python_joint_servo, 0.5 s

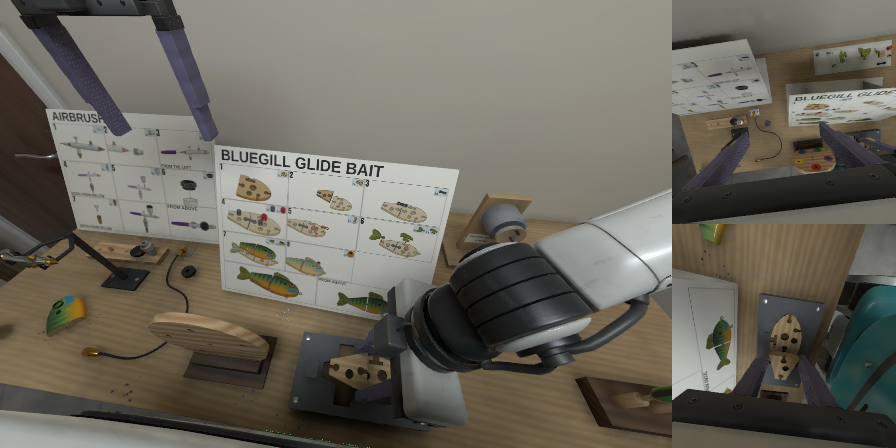R joints 121 26 -117 143 -87 44 22, 231 -27 60, -3 30 -95, -100 0 3, 53. L joints 148 43 -126 85 128 -102 33, 440 295 323, 0 0 -100, 0 -100 0, 128. Torso joints 387. Base. Head 7 46. Camera 150 10 457, 69 8 -72, 12 -99 0
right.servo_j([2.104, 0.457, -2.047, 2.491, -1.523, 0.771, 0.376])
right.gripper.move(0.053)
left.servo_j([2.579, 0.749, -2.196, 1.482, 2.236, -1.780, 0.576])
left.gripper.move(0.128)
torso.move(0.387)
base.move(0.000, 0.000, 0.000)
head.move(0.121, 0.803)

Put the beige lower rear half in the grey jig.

right.servo_j([2.073, 0.433, -2.056, 2.478, -1.581, 0.746, 0.412])
right.gripper.move(0.043)
left.servo_j([2.579, 0.750, -2.196, 1.483, 2.236, -1.780, 0.576])
head.move(0.119, 0.804)
